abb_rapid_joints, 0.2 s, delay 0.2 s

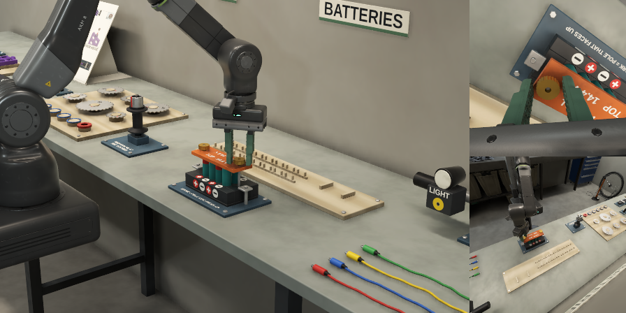R joints 17 38 94 0 48 -55, 480 -195 109, 0 0 -100, -62 78 0, 33. Torso joints 503. Camera -532 -1463 693, 58 74 -34, 79 -62 1
MoveAbsJ [16.7,38.1,94.5,-0.1,47.5,-55.0], vmax, fine, tool0;
g_MoveTo 32.6;
Set_torso [503.1];

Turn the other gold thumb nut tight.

MoveAbsJ [16.6,38.1,94.4,-0.2,47.5,-109.1], vmax, fine, tool0;
